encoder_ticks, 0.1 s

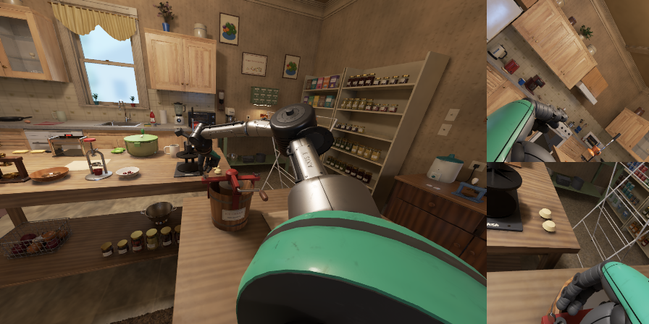R joints -34 125 19 75 84 -63 97, 548 -584 1080, 19 3 -98, 16 -99 0, 22, tips 16 28 124, 24 63 125, 6 67 126, -10 43 57, -22 41 52. L joints 17 -4 13 135 13 -45 67, 528 255 1245, 83 -54 9, -51 -82 -25, 96, tips 15 12 123, 21 -106 124, 4 -106 125, -13 -107 122, -28 -104 102. Torso joints 283. Base. Head -60 18. Camera 78 -81 1386, 45 -82 -35, -86 -50 7
1666,3467,2269,2904,3004,1328,3149,22,16,28,124,24,63,125,6,67,126,-10,43,57,-22,41,52,2241,1997,2195,3582,2201,1538,2806,96,15,12,123,21,-106,124,4,-106,125,-13,-107,122,-28,-104,102,283,0,0,2048,1365,2256

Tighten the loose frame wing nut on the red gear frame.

1683,3412,2291,2898,3028,1415,2778,45,15,16,124,24,77,125,6,77,126,-10,41,61,-22,39,56,2242,1997,2194,3583,2200,1537,2806,96,15,12,123,21,-106,124,4,-106,125,-13,-107,122,-28,-104,102,283,0,0,2048,1366,2257
